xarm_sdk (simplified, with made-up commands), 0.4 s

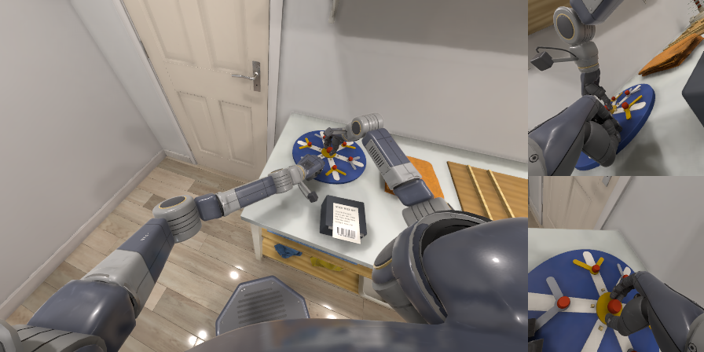R 586 -413 37, -1 -1 -100, 100 -10 -1, 28, tips 15 26 124, 24 68 126, 7 69 126, -10 40 66, -22 40 59. L 489 -323 19, 25 -48 -84, -40 74 -54, 0, tips 21 -44 80, 17 -50 125, 6 -43 74, -10 -40 66, -22 -38 60. Base. Head -12 53. Camera 103 -15 584, 59 -13 -80, -21 -98 0
right.set_servo_cartesian([586.5, -413.4, 37.3, -179.2, 0.5, 84.4])
right.set_gripper_position(244)
right.move_thumb(15.3, 25.7, 124.4)
right.move_index(23.5, 68.0, 125.7)
right.move_middle(6.6, 68.6, 125.6)
right.move_ring(-10.0, 40.4, 65.9)
right.move_little(-21.6, 39.5, 59.1)
left.set_servo_cartesian([489.0, -322.9, 19.5, -147.3, -0.2, -152.1])
left.set_gripper_position(0)
left.move_thumb(21.4, -44.2, 80.2)
left.move_index(16.8, -50.0, 125.1)
left.move_middle(6.0, -43.3, 74.2)
left.move_ring(-10.0, -40.0, 66.1)
left.move_little(-22.1, -38.4, 59.7)
base.move(0.0, 0.0, 0.0)
head.move(-12.0, 53.1)

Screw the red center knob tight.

right.set_servo_cartesian([588.1, -415.7, 36.9, -179.5, 0.1, 127.0])
right.set_gripper_position(243)
right.move_thumb(15.2, 25.8, 124.4)
right.move_index(23.5, 67.9, 125.8)
right.move_middle(6.8, 68.2, 125.5)
right.move_ring(-10.0, 40.4, 65.4)
right.move_little(-21.5, 39.1, 59.5)
left.set_servo_cartesian([490.2, -322.7, 8.9, -148.2, -0.1, -151.9])
left.move_thumb(21.4, -44.4, 80.3)
left.move_index(15.9, -55.8, 126.1)
left.move_middle(5.9, -43.3, 74.1)
left.move_ring(-10.1, -40.7, 66.3)
left.move_little(-22.4, -38.4, 60.3)
base.move(0.0, -0.1, 0.0)
